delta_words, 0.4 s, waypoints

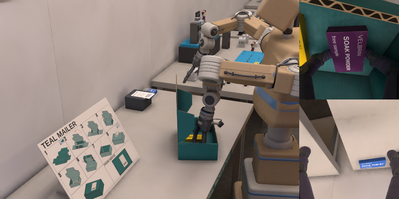R 224 734 1977, -30 92 24, -63 0 -77, 126, tips 0 -74 146, 0 74 146. L 185 842 1384, -24 97 -5, 19 0 -98, 49, tips 0 32 146, 0 -34 146. Base. Camera 1662, -1 40 92, 100 3 0

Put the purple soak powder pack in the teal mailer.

R near 2t500500500 L left 2 down 1 open 3t500502500i500498500 B500500500
